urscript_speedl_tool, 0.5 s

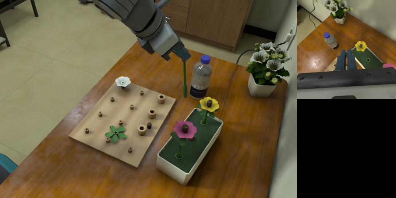R 97 365 501, 64 72 26, 33 5 -94, 4. Camera 631, 3 72 69, 100 -4 0

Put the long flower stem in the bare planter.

speedl(in_tool([-0.039, 0.090, 0.023, 0.10, -0.33, -0.26]), a=5)
rq_move(255)
